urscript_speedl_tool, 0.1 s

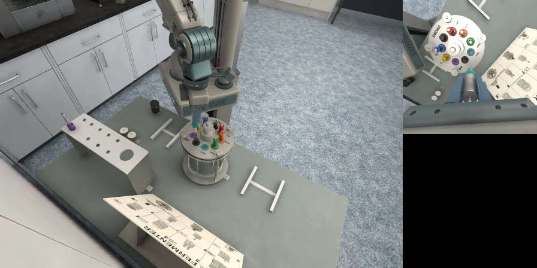R -4 454 448, 0 100 0, 19 0 -98, 23. Base. Camera 840, 2 77 64, 100 -3 0

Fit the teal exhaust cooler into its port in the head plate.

speedl(in_tool([0.048, 0.006, 0.194, 0.00, 0.06, -0.06]), a=5)
rq_move(255)
set_base([0.000, 0.000, 0.00])
